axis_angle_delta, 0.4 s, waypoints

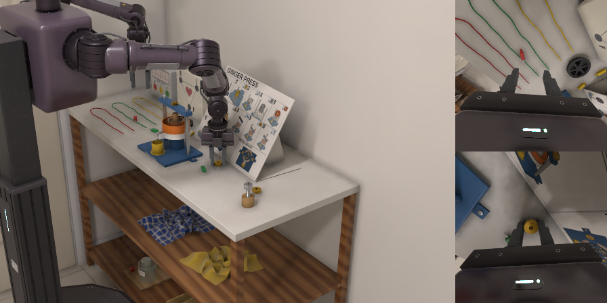R 521 -202 16, 0 0 -100, 74 -68 0, 29. L 547 309 151, 0 0 -100, 64 -77 0, 48. Base. Camera -760 -1754 1040, 58 68 -44, 76 -65 0

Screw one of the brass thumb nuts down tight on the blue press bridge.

right position: 0.0 0.7 7.2; rotation: 0.13 -0.12 0.98 2.4; gripper: 0.0
left position: 0.0 0.0 0.0; rotation: 1.00 0.01 0.01 0.1
base: 0.0 0.0 0.0
